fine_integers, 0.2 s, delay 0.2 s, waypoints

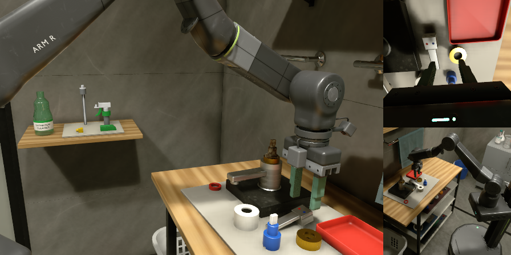R 577 -431 99, 0 0 -100, -61 -80 0, 47. Camera -60 -506 410, 85 46 -26, 48 -88 1
57685,-43120,9871,-29769,10028,-17,4750

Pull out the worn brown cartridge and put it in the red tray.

63329,-38870,15871,-29795,9951,-20,4045
